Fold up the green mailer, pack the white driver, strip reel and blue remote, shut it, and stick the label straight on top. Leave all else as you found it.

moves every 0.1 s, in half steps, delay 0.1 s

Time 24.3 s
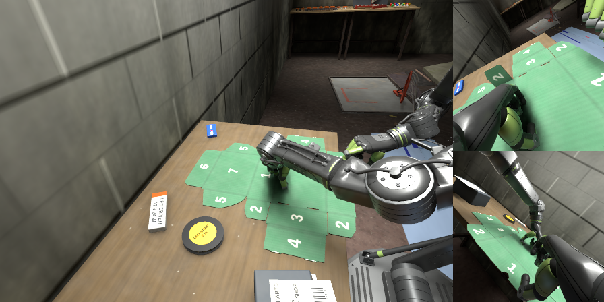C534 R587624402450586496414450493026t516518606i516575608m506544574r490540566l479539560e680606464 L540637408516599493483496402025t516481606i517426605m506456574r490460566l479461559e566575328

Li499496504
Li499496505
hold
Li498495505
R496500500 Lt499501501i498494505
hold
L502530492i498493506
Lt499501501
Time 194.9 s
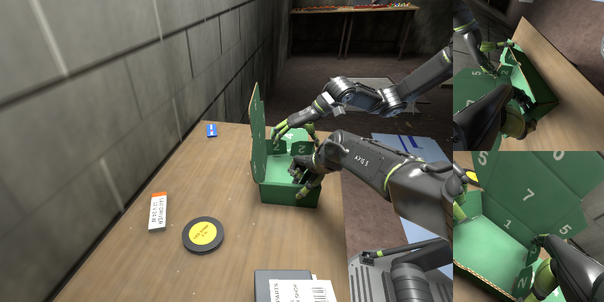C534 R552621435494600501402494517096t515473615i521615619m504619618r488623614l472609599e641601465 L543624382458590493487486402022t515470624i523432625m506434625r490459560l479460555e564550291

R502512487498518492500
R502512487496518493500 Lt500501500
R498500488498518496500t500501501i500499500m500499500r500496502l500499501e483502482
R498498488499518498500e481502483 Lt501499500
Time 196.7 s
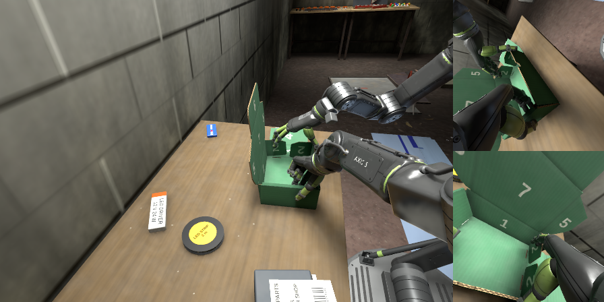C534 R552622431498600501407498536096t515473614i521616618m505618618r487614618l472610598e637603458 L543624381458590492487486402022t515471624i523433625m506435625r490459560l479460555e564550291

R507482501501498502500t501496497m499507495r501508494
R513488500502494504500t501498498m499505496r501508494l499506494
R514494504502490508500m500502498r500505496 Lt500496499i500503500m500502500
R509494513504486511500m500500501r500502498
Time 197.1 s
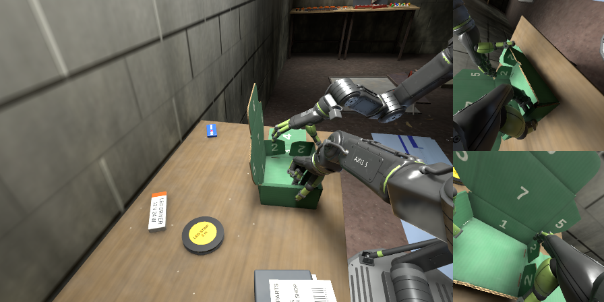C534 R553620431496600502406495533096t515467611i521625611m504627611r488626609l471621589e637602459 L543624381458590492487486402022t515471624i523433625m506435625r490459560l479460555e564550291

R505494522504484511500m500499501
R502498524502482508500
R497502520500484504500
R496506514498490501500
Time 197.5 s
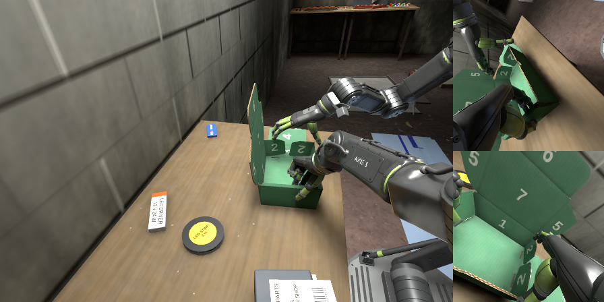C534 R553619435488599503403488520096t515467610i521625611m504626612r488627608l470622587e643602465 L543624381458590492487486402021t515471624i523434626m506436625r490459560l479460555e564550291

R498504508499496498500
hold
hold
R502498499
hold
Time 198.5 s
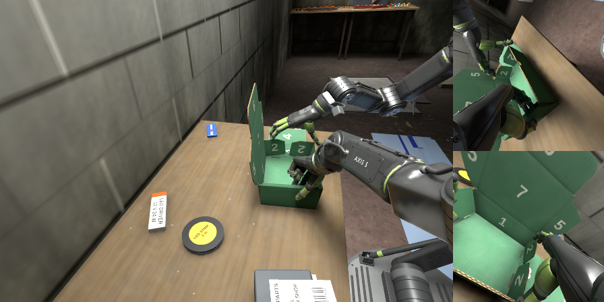C534 R552621437493600501402493519096t515467610i521625611m504626612r488626608l470622587e642600467 L543624381458590492487486402021t515471624i523434626m506436625r490459560l479460555e564550291

R500506500
R503508501500500496500
R504510500
R506510499m501497502
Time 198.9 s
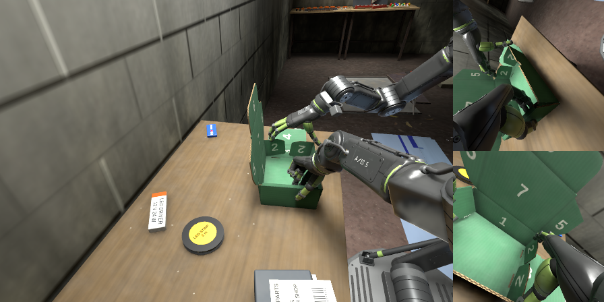C534 R552621437495600501402495519096t515467610i521625611m504628610r488626608l470622587e641600466 L543624381458590492487486402021t515471624i523434626m506436625r490459560l479460555e564550291

R509512500m501496503
R511512499m501495504
R511512499500500496500t500501501m500497502
R511512499500500496500t500504502i500498501m500496501
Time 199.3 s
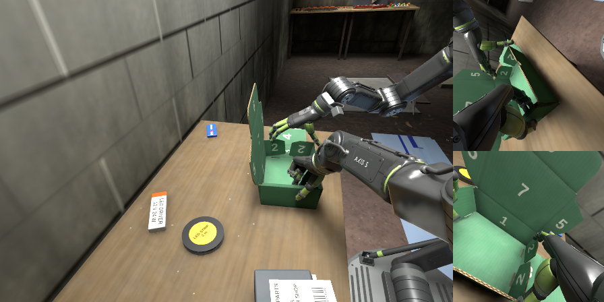C534 R553621436494600501402494519096t515467610i521625611m504631610r488626608l470622587e642600466 L543624381458590492487486402021t515471624i523434626m506436625r490459560l479460555e564550291

R509510500t500501500i499500500m500493503
Rm500492505
Rt500499500i500501500
Rm500490506
Rm500488506 Lt500497500
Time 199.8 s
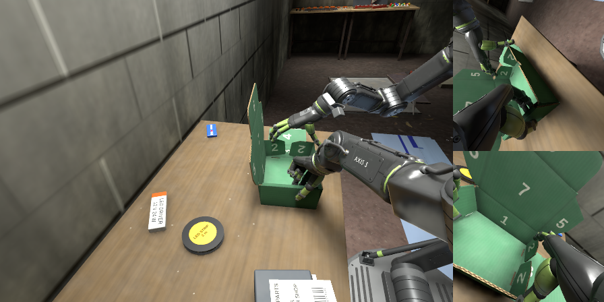C534 R553622436494600501402494519096t515468611i521625611m504632609r488626608l470622587e643601466 L543624381458590492487486402020t515471624i523434626m506436625r490459560l479460555e564550291

Rm500486507 Lt500499500i500501500m500500499
Rm500485507 Lt500501500i500499500m500499500
Rm500484507 L502496499t500503500i500496500m500496500
Rm500484507 Lt500505500i500494500m500494501
Rm500486506 L501498502t500506500i500493500m500493501r500500502l500500502
R507512501499500494500 Li500495499m500495500
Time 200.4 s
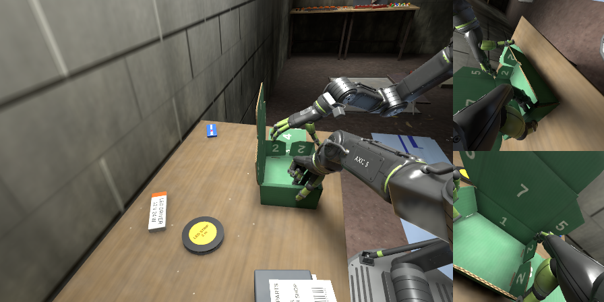C534 R553621436493600501402493519096t515468611i521625611m504625612r488626608l470622587e643601466 L543624381458590492487486402027t515474624i523430626m506433625r490459560l479460555e564550291

Ll500500503
Lr500500502
Rm499493504 Li501501500r500500502l500500502
Lr500500502
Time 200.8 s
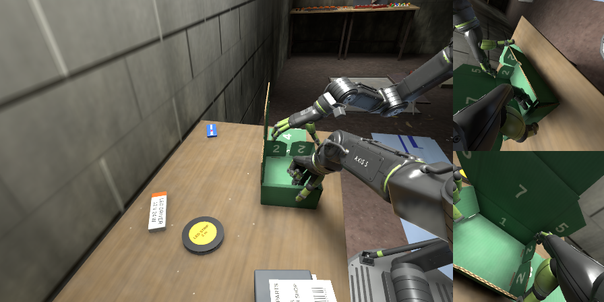C534 R553621436492600502402492519096t515468611i521625611m504622613r488626608l470622587e643601467 L543624381458590492487486402036t515478624i523425625m506428625r490459563l478460558e564550291

Rm499494504 Li501502500r500500502
Rm500495504 L502496504i500502500l501501501
L503496505i500502500r500501501
Rm500496503 L503496505i500502500r500501501
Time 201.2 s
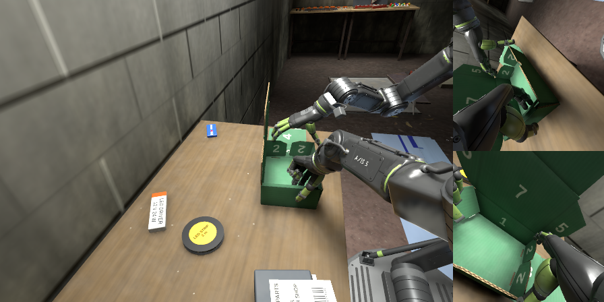C534 R553621436492600502402492519096t515468611i521625611m504623613r488626608l470622587e643601467 L543624382458590492487486402036t515478624i524426625m506428625r490459565l478460559e564550291

L502498504i500502500
Li500502500
Rm500495503 L501498502
hold
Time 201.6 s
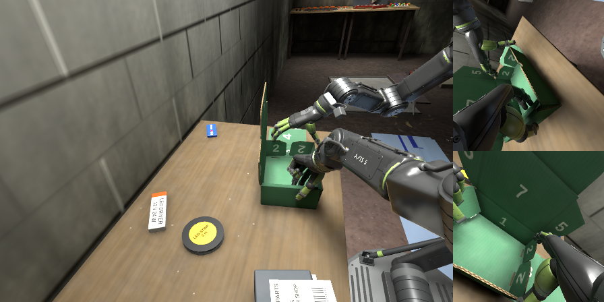C534 R553621436492600502402492519096t515468611i521625611m504625613r488626608l470622587e643601467 L543623382458590492487486402035t515478624i524428625m506428625r490460566l479461560e563550292

Rm500495503
Rm500494503 Li499501500
hold
Rm500493503
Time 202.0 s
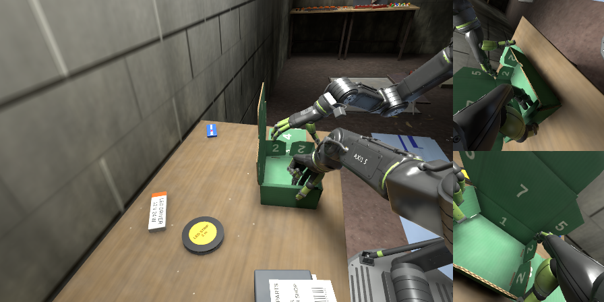C534 R553621436492600502402492519096t515468611i521625611m504626613r488626608l470622587e643601467 L543623382458590492487486402035t515478624i524428625m506428625r490460566l479461560e563550292

L501498502
Rm500493503
hold
Rm500492503
hold
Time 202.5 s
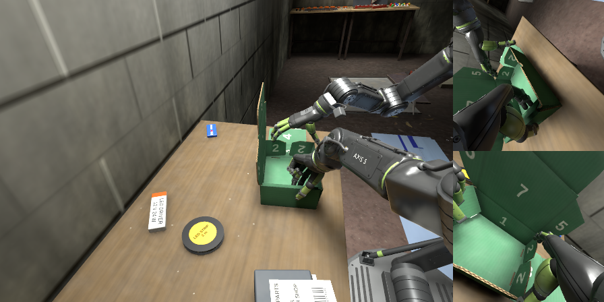C534 R553621436492600502402492519096t515468611i521625611m504627612r488626608l470622587e643601467 L543623383458590492487486402035t515478624i523428625m506428625r490460566l479461560e563550292

Li501501500
hold
hold
Rt503505504m500496502
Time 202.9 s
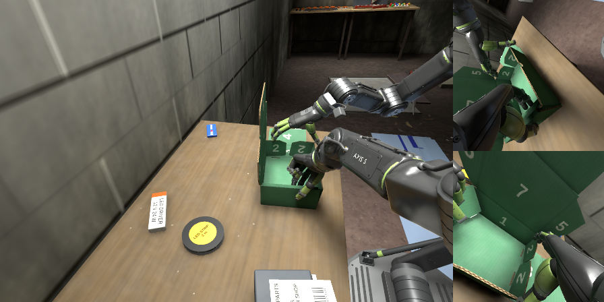C534 R553621436493600502402492519096t515468611i521625611m504626612r488626608l470622587e643601467 L543623383458590492487486402035t515479624i524429625m506428625r490460566l479461560e563550292

Rt503511508
Rt504514509
R504510500t504514508
Rt504515507 Li499500500
Rt504515506
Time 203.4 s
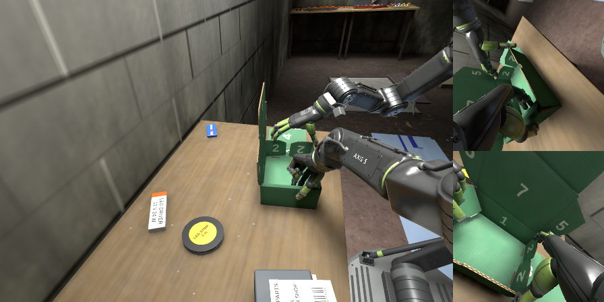C534 R553621436493600501402493519096t518478618i521625611m504627611r488626608l470622587e643601467 L543623383458590492487486402036t515479624i524429625m506428625r490460566l479461560e563550292

Rt504515505
Rt503514505
hold
Lt500498500i500499500
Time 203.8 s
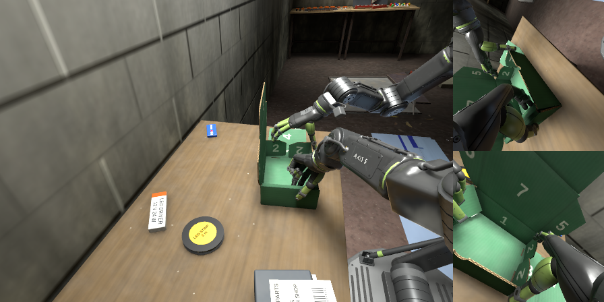C534 R554621436494600501402494519096t520487623i521625611m504627611r488626608l470622587e643601467 L543623383458590492487486402036t515479624i523429625m506428625r490460566l479461560e563550292

Li501499500
hold
hold
L495502503498498501500m500505500
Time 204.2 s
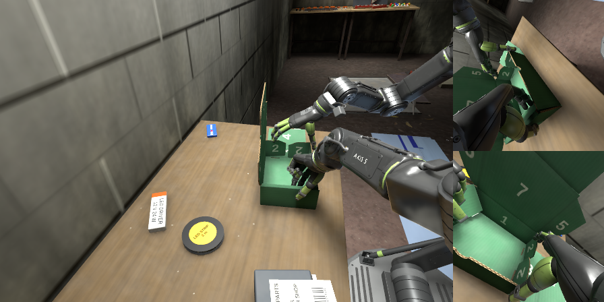C534 R554621436494600501402494519096t520489624i521625611m504627611r488626608l470622587e643601467 L543623383458590492487486402037t515479625i524428625m506428625r490460566l479461560e563550292

L490506503t501498500
L494508501496498500500m500505500
Rt508507502 L497508499496498500500t500498500
L499506498496498500500t501482495i499508498m500507497r500500499l500500499
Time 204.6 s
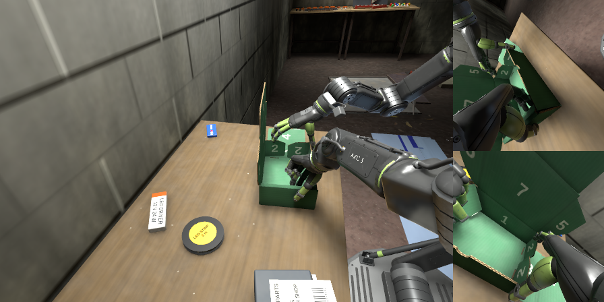C534 R554621436494600501402494519096t521491624i521625611m504627611r488626608l470622587e643601467 L542625383457590490489483402034t515479625i524428625m506433625r490460566l479461560e563550294

Rt508506501 L500506496496498500500t503465488i498517496m499515494r500500497l500500497
Rt507505501 L501506497t506454479i497523493m499521490
Rt502503501m501495503 L502506499t506462482i498516494m499516492r500500497
Rt498500500 L503504501t505469484i499513495m499515493r500500497l501499497
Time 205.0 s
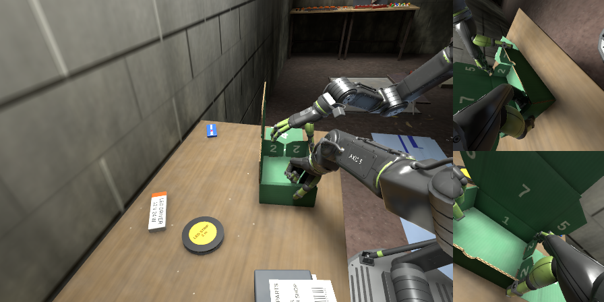C534 R553622436494600501402494519096t529495625i521625611m504627611r488626608l470622587e643601467 L541626381457589487490481402004t515462621i522442622m506443621r490460563l479461557e563550294

Lm499516493
L502506499t505469484i498514495m499517493r500500497
L503506496t505467483i497514495m499518492r500500497l500500498
Rm500497502 Lt504466482i497514494l500500498
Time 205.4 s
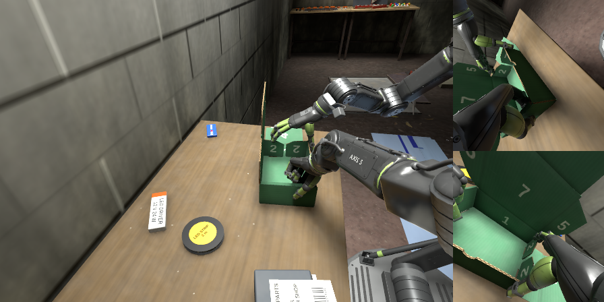C534 R553622436494600501402493519096t526494625i521625611m505627611r488626608l470622587e643601466 L541626382457589488490482402004t516462621i523444622m509443623r490460560l479460554e563551294

Rt499501500
Lt507466482i499515493m500518490r500499498l500499498
Rt499500500 L497506499498498501500
L499506498
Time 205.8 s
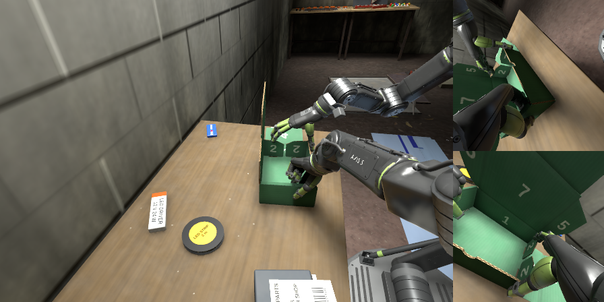C534 R553622436494600501402493519096t526495625i521625611m505628611r488626608l470622587e643601466 L542626381457590488489482402004t514462622i521443623m505443623r491460558l479460552e563551294

Rm500498501 Lr499499499l500499499
L501508497502500499500t505469484i499514494m498515493
L502508495518506495500t503476489i499510496m498512495r499499499
L501508493536514492500t502483494i500506498m499508497r500499499l500499499
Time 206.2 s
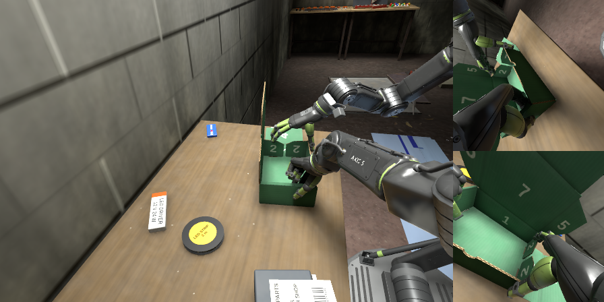C534 R553622436494600501402493519096t525494625i521625611m505628610r488626608l470622587e643601466 L541626382457589489490483402004t515462622i522444623m507444623r490459556l478458551e563551293

L501508493537514493500t502491498i500503499m500504499e521500459
L502510495529512495500t502496500i500501500m500501500r500498499
L504510498524512494500t502499500i501500500m500501500
L504508500525512496500t501501500i500498500m500499500
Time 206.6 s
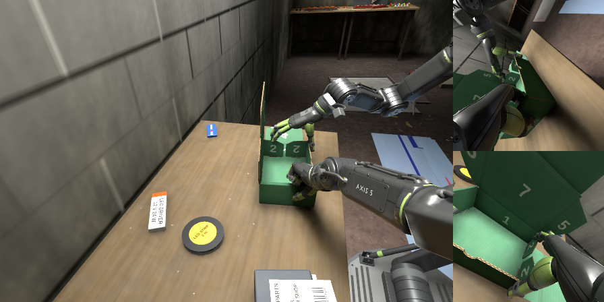C534 R553622436494600501402494519096t525494625i521625611m505629610r488626608l470622587e643601466 L542626381462591517479510403006t514464623i522443623m506443624r490457555l478457550e567550285

L501504497526510497500t502500500i501497501m500501500r500500501l500501501e467416552
L496504493523508496500i500497501m500499500
L495504491520508496500t501497500r500501502l501501502
L498506492519508497500m500502499
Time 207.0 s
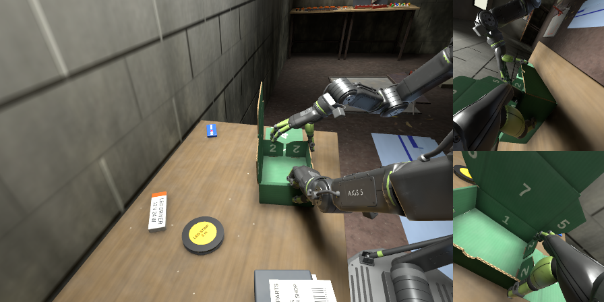C534 R553622436494600501402494519096t525494625i521625611m505630609r488626608l470622587e643601466 L542627382466587536472528408012t515467624i523439624m506441625r490456556l478458551e562536292

Rm500497502 Lr500501502l501501502
Lr500501501
Lr500501501l500501502
Lr500501501
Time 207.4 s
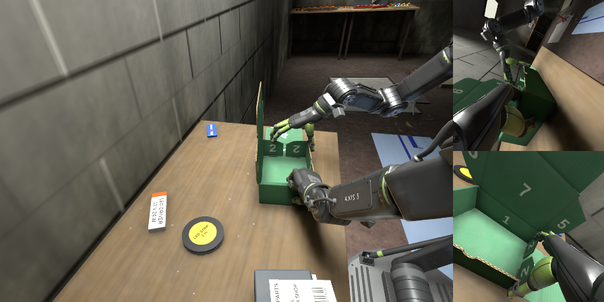C534 R553622436494600501402494519096t525494625i521625611m505631609r488626608l470622587e643601466 L542627381468585543470534411012t515467624i523439625m506441625r490457559l478459553e561535294

Lt500491497i500504499m500506497r500501501
Rm500497502 Lt502477491i499511496m499513494
Lt505463481i497518492m499520489r500500499l501499499
Lt506462478i497517492m499519489r500500498
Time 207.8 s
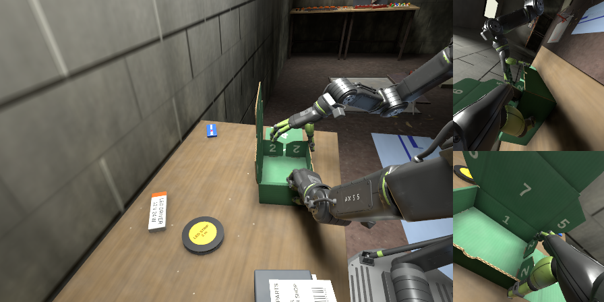C534 R553622436494600501402494519096t525494625i521625611m505631609r488626608l470622587e643601466 L542627381468585543470534411006t515464623i523443623m506444624r490458560l478460554e561535294

Lt506462479m499520489r500499498l500499498e502506495
L500502500497498499500r500500498
L501502502491494500500i498517493l500499498e504510486
L501502506479488503500t505463479r500500498e512528473
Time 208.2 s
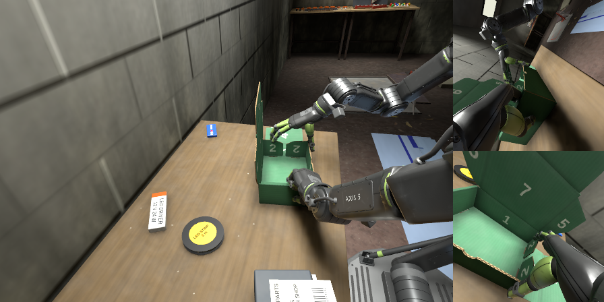C534 R553622436494600501402494519096t525494625i521625611m505631609r488626608l470622587e643601466 L542627381467585541470532410004t515463623i522444623m507444624r490456559l478459552e562536293

L505504509471488502500
L506504506471488502500r499500498e526578461
Rm500497502 L504504503471488502500e522574477
L504502503468486504500
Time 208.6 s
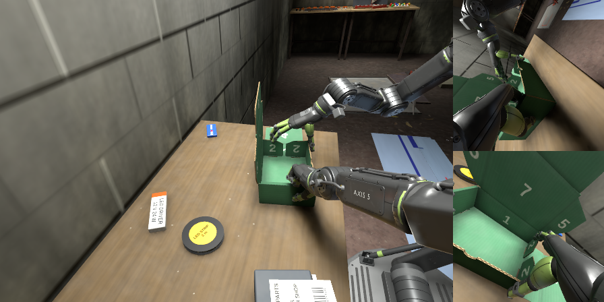C534 R553622436494600501402494519096t525494625i521625611m505632608r488626608l470622587e643601466 L542627382463590523477515404003t514463623i520445623m507445624r490456556l478458551e566546286

L502502504466484505500
L502500504466482505500
L502500504467484507500t506461478m498517491
L501500502478488505500
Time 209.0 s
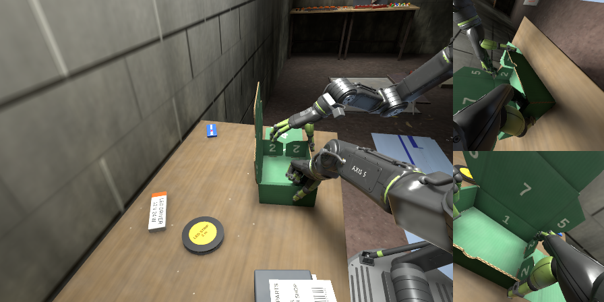C534 R553622436494600501402494519096t525494625i521625611m505632608r488626608l470622587e643601466 L542627382459591494489488401003t514465624i520447622m507446623r489457556l478458551e565552290

Lt506460476i500512494m498516491
hold
hold
hold
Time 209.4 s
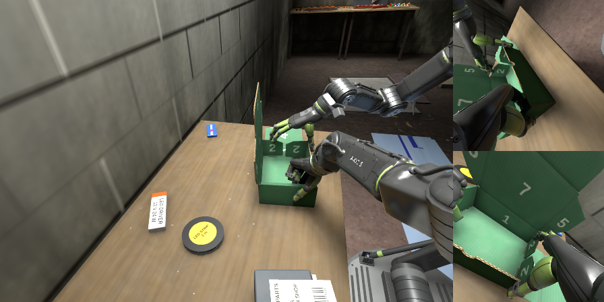C534 R553622436494600501402494519096t525494625i521625611m505632608r488626608l470622587e643601466 L542627382457590487492482402003t514465624i520447622m507446623r489457556l478458551e563553294

Rm500497502 L498494496502502483500t505462479i500510496m498514493
L495490496507504467500t503469485i501506498m498511496l500500499
L491488496511502462500t501476490i501502500m498507498
L490486499513502461500t499484494i501499501m498504499
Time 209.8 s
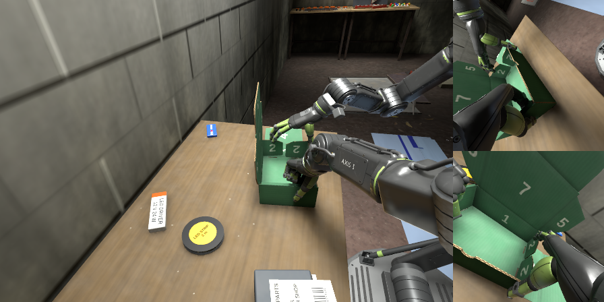C534 R553622436494600501402494519096t525494625i521625611m505633608r488626608l470622587e643601466 L542627382468594490488486402004t515465624i522446622m508446623r489457556l478458551e563550293

L491484500511502462500t500488496i501498501m500502500
L494486501512502464500t500491497i501498500m500501500
L499498503508502477500t500493498m500501500l500500501
L501510502t501494498i500499500m500502499
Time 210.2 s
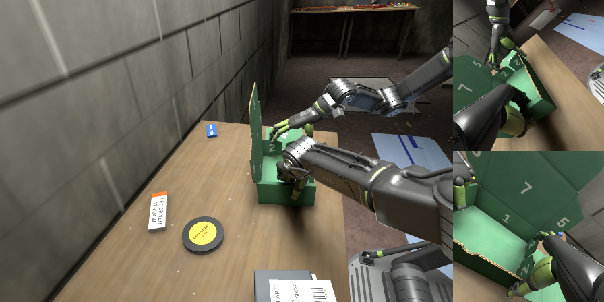C534 R553622436494600501402494519096t525494625i521625611m505634607r488626608l470622587e643601466 L540624381496600499484498401006t514465624i523443624m506444625r489456555l478458550e563551293

L504514503501500497500m500501499
L503516501t502495499i500499501r500500501
L503518501i500499501r500501502
Rm500496502 L502522499l501501501
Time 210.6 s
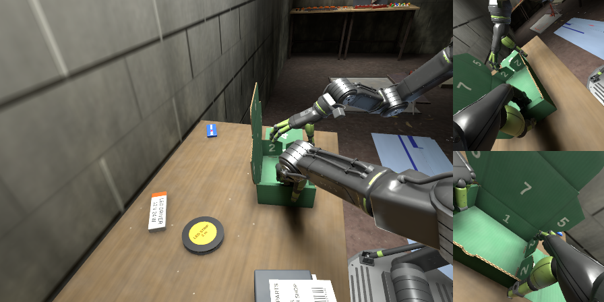C534 R554622436494600501402494519096t525494625i521625611m505634607r488626608l470622587e643601466 L540626382499600501484500401009t514467624i523442624m506445624r489457554l477458551e563553294

L504522498i500499500r500501503
Ll501501502
hold
Lt501494498r500501504
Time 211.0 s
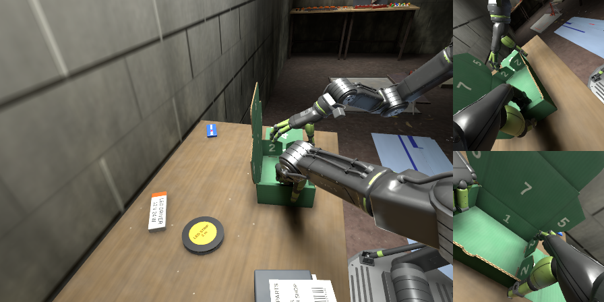C534 R554622436494600501402494519096t525494625i521625611m504634607r488626608l470622587e643601466 L540626382498600501484501401010t514468625i523441625m506445624r490457554l478459552e563554294

hold
Ll501500501
hold
L504528495
L504536495
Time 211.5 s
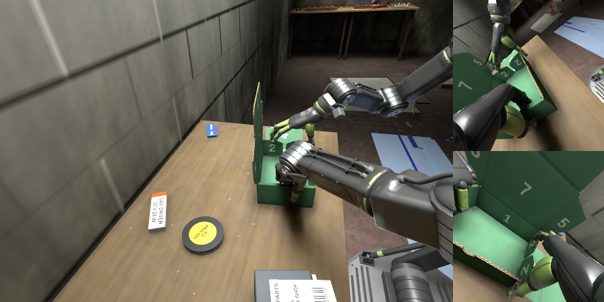C534 R554622436494600501402494519096t525494625i521625611m504633607r488626608l470622587e643601466 L540626382498600501484501401010t515468624i523441625m506445624r490457554l478459553e563554294

L506542494m500499500
Rm500497502 L505546493r500501505
hold
hold
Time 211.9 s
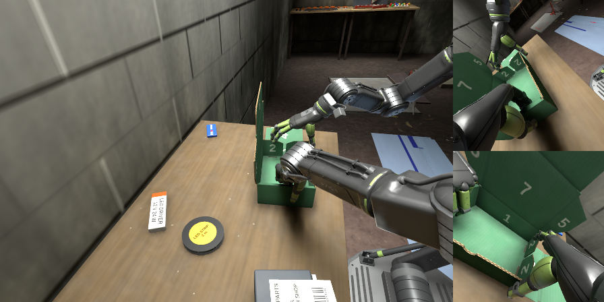C534 R554622436495600501402495519096t525494625i521625611m505633607r488626608l470622587e643601466 L540627383496600502484501401013t515470624i523441625m506444624r490458553l478459553e563555294

hold
hold
L506542490
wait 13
L504526491497502490500r500499505
L502510492t500496499i500496500m500496501r500501507l501500502e499500503
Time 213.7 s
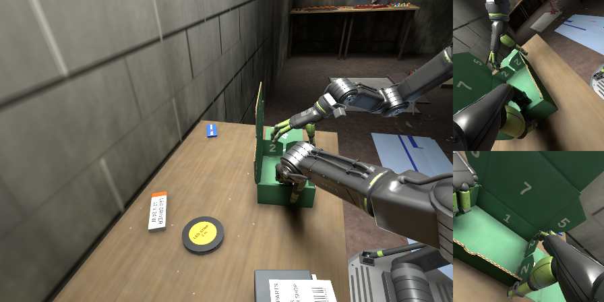C534 R554622436495600501402495519096t525494625i521625611m505633607r488626608l470622587e643601466 L540627383496600501483501401013t515470624i523441625m506444624r490458553l478459553e563555294

L502498495t500504500i500491501m500489502r500502510l501501504
L501488497499500494500t500509500i500489501m500485501r500502511l500500504
Rm500499501 L503482496t500510500r500501509
L504480498t500506500i500495500r500500506l500500502
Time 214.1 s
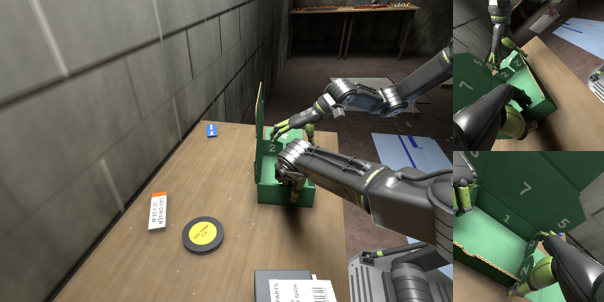C534 R554622436494600501402494519096t525494625i521625611m504632608r488626608l470622587e643601466 L540625382499600500482500402023t515472624i523433625m506435625r490460561l479460557e563553294

L503482501r500500502
L503486501
Ll500501501
hold
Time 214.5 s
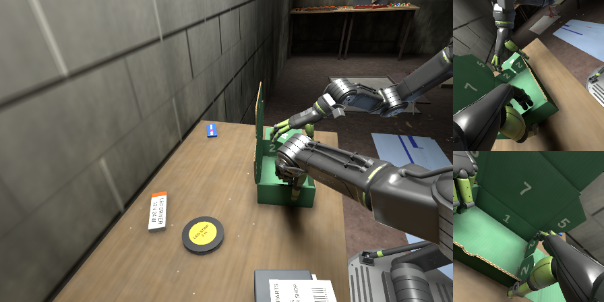C534 R554622436494600501402494519096t525494625i521625611m504632607r488626608l470622587e643601466 L540622382500600500482500402035t515478624i523428625m506429625r490460566l478460558e563551294

hold
L500472504l501500501
L500450513500498500500
L504448532500492500500
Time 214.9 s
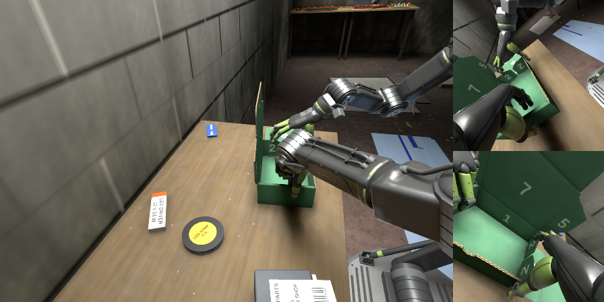C534 R554622436494600501402494519096t525494625i521625611m504632607r488626608l470622587e643601466 L540618382500600500483500402035t515478624i523428625m506429625r490460566l479461560e563550293

R503502501 L507460551500488500500e485472531
R503494501 L508482569500484500500e481478549
R504486500 L509504579500482500500
R504472500 L510532568500484500500
